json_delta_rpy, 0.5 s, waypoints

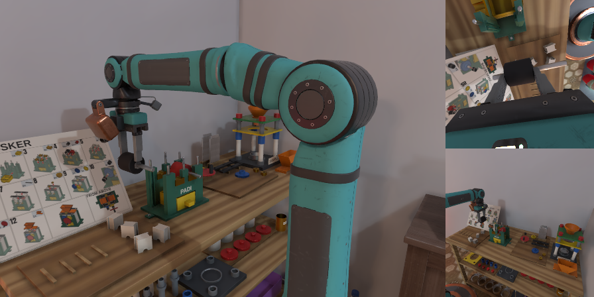R 606 27 225, 0 0 -100, -100 -7 0, 56. Base. Camera -149 453 464, 66 -70 -26, -73 -69 0

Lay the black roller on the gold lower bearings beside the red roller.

{"arm": {"position": {"x": 26.2, "y": -125.8, "z": 11.3}, "rotation": {"roll": 0.0, "pitch": 0.0, "yaw": -0.5}, "grip": 0.41}, "base": {"forward": 0.1, "left": -0.2, "turn_left": 0.0}}
